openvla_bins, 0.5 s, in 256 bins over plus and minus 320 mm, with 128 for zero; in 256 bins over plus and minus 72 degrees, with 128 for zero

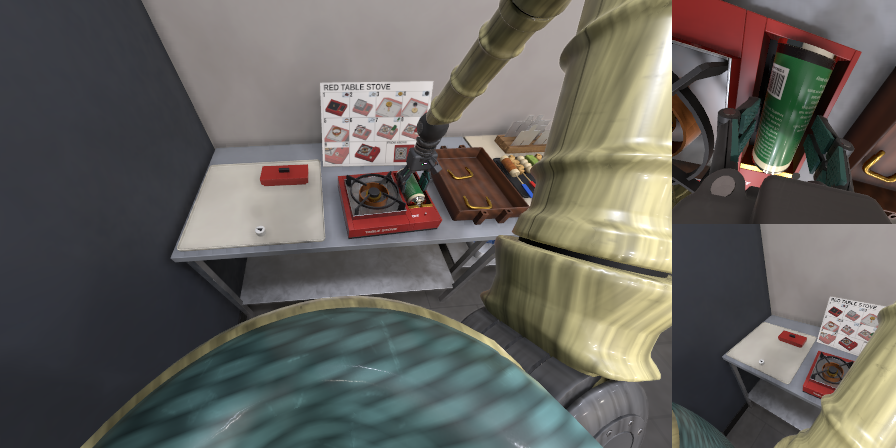R 288 -148 843, 1 61 80, 99 -11 7, 72. Head -17 53. Camera 655, 0 -61 -80

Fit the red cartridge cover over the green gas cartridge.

125 116 113 128 127 127 83 128 128
